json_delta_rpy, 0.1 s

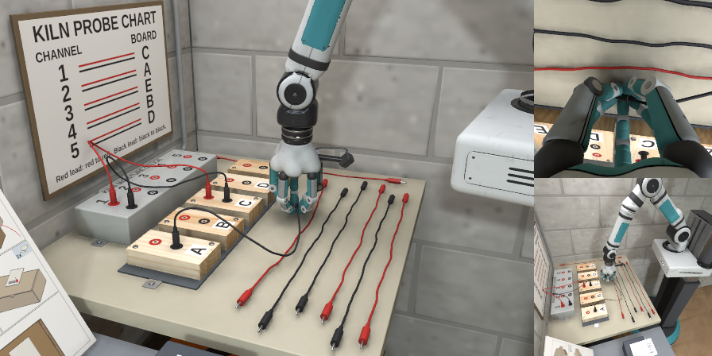R 498 27 19, 5 -8 -100, 62 78 -3, 8, tips 0 -12 145, 12 -6 144, 6 11 144, -6 9 143, -18 -5 144. Base. Camera 34 858 468, 50 -78 -38, -84 -54 0

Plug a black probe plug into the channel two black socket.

{"arm": {"position": {"x": -0.9, "y": 4.2, "z": 11.0}, "rotation": {"roll": 1.3, "pitch": 0.7, "yaw": 3.1}, "grip": 0.00, "index": {"index_x": 1.3, "index_y": -0.4, "index_z": 0.9}, "middle": {"middle_x": -0.1, "middle_y": 1.2, "middle_z": 1.5}, "ring": {"ring_x": -0.2, "ring_y": 0.9, "ring_z": 1.0}, "little": {"little_x": -2.8, "little_y": -1.3, "little_z": 1.7}}}
